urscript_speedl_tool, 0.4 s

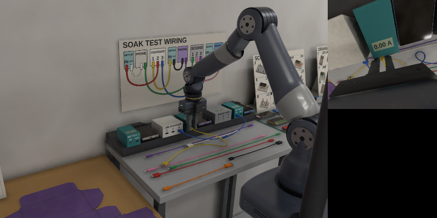R 121 524 1181, 0 100 0, 84 0 54, 17. Base. Camera 591, 0 35 94, 100 -1 0

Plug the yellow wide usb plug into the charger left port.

speedl(in_tool([-0.003, -0.002, -0.016, 0.00, 0.00, 0.00]), a=5)
rq_move(194)
set_base([0.000, 0.000, 0.000])
